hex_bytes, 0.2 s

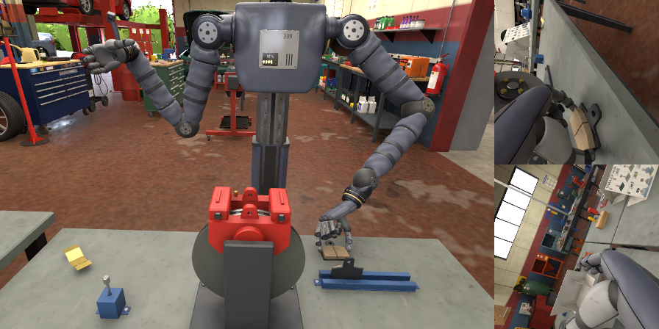R -356 30 805, 60 -13 -79, -75 24 -61, 96, tips 15 -12 123, 21 106 124, 4 106 125, -13 107 122, -28 104 102. L 263 550 673, 2 80 -60, 100 -1 2, 43, tips 15 -7 125, 15 -87 125, 6 -44 70, -10 -40 62, -21 -40 55. Base. Camera 568, 1 40 92, 100 -2 0

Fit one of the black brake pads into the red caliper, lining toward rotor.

80080080080080080000080080080080080080080080080080080080080080080091680B72B83F7D2833B428008008008008008008008007EC8018007EC800800800800800800
